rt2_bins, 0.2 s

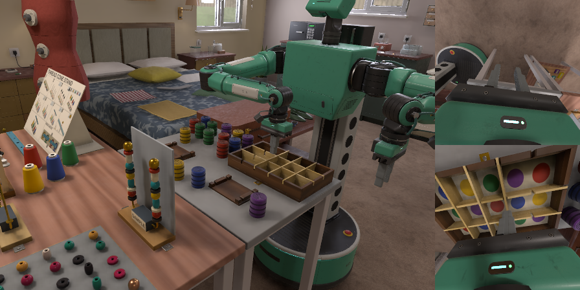R 449 89 88, 0 -1 -100, 7 -100 1, 0. L 450 492 150, 0 0 -100, 100 6 0, 32. Base. Camera 1320 802 591, -58 -70 -41, -78 63 4

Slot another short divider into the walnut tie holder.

0 128 128 117 128 128 128 255 128 128 128 128 128 128 181 128 128 128
